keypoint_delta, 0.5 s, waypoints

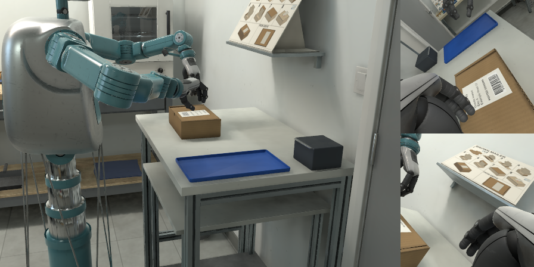R -8 350 1442, 32 80 50, 62 -58 53, 29, tips 15 25 124, 21 68 125, 4 69 126. L -37 378 1766, -5 100 7, -52 -8 85, 31, tips 15 -24 124, 21 -70 125, 4 -70 125. Base. Camera 1442, 0 30 95, 100 -1 0

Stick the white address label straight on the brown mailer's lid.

R500500500503498502498503497t500500500 L420476628506510448534489459t500500500i500500500 B500500500
